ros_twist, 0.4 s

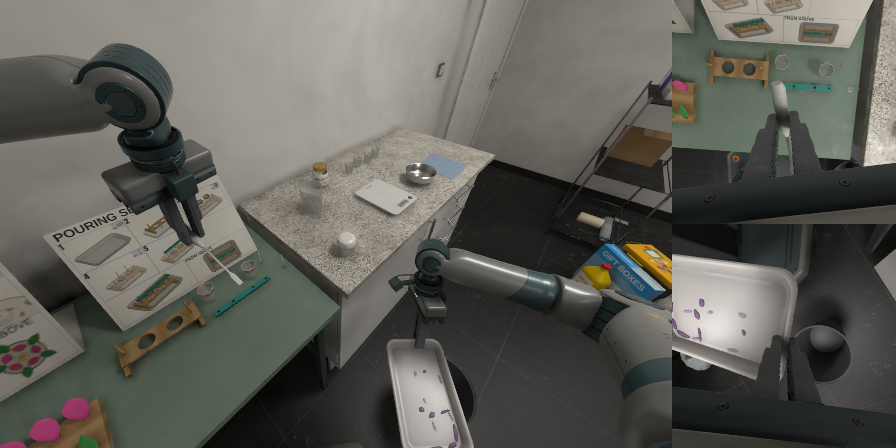R 398 -260 839, -34 3 -94, 94 -8 -34, 9. L 497 231 1193, 13 17 -98, 79 -61 0, 15. Base. Head -6 41. Camera 139 -9 1512, 75 -7 -66, -10 -100 0

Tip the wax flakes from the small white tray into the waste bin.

right_twist: {linear: {x: 0.000, y: 0.000, z: -0.084}, angular: {x: 0.00, y: 0.00, z: 0.00}}
right_gripper: {position: 0.000}
left_twist: {linear: {x: 0.001, y: 0.000, z: -0.084}, angular: {x: 0.00, y: 0.00, z: 0.00}}
left_gripper: {position: 0.000}
cmd_vel: {linear: {x: 0.000, y: 0.000}, angular: {z: 0.000}}
head: {pan: 0.00, tilt: 0.00}
